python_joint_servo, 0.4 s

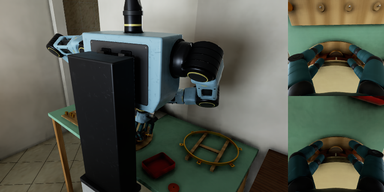R joints 51 -1 -104 95 -130 84 110, 231 92 77, 0 -2 -100, -99 12 0, 56, tips 19 -36 131, 19 36 131, -19 37 131, -19 -37 131. L joints 22 92 -72 120 -120 48 35, 266 398 79, 0 1 -100, 99 -10 0, 56, tips 19 36 131, 19 -36 131, -19 -37 131, -19 36 131. Torso joints 861. Base. Camera -471 -414 651, 75 54 -38, 58 -81 0
right.servo_j([0.886, -0.022, -1.808, 1.654, -2.274, 1.474, 1.919])
right.gripper.move(0.056)
right.move_thumb(0.019, -0.036, 0.131)
right.move_index(0.019, 0.036, 0.131)
right.move_middle(-0.019, 0.037, 0.131)
right.move_ring(-0.019, -0.037, 0.131)
left.servo_j([0.379, 1.608, -1.254, 2.098, -2.096, 0.830, 0.607])
left.gripper.move(0.056)
left.move_thumb(0.019, 0.036, 0.131)
left.move_index(0.019, -0.036, 0.131)
left.move_middle(-0.019, -0.037, 0.131)
left.move_ring(-0.019, 0.036, 0.131)
torso.move(0.861)
base.move(0.000, 0.000, 0.000)

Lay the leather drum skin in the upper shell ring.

right.servo_j([0.875, -0.036, -1.814, 1.618, -2.284, 1.446, 1.902])
right.gripper.move(0.055)
right.move_middle(-0.019, 0.030, 0.130)
right.move_ring(-0.019, -0.030, 0.131)
left.servo_j([0.372, 1.575, -1.259, 2.080, -2.111, 0.824, 0.613])
left.move_thumb(0.018, 0.037, 0.131)
left.move_middle(-0.019, -0.030, 0.130)
left.move_ring(-0.019, 0.029, 0.130)
